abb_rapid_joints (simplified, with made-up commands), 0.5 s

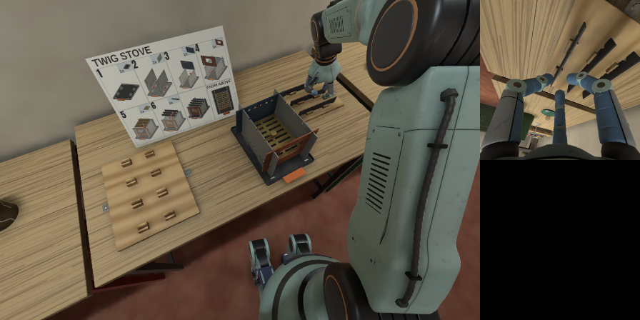R joints 9 30 82 -19 52 -11, 558 -159 99, 7 -30 -95, 97 24 0, 26, tips 0 -21 147, 18 10 146, -18 10 146. Torso joints 197. Camera 41 202 615, 47 -6 -88, -12 -99 0
MoveAbsJ [8.6,29.9,82.1,-19.2,52.4,-11.0], v10, fine, tool0;
g_MoveTo 25.7;
Set_thumb [0.0,-20.9,146.8];
Set_index [18.4,10.0,146.4];
Set_middle [-18.0,10.1,146.1];
Set_torso [197.2];

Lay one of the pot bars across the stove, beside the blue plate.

MoveAbsJ [9.6,32.3,83.1,-21.5,46.5,-14.7], v80, fine, tool0;
g_MoveTo 25.9;
Set_thumb [0.0,-21.0,146.8];
Set_index [18.7,10.2,146.5];
Set_middle [-18.2,10.3,146.2];
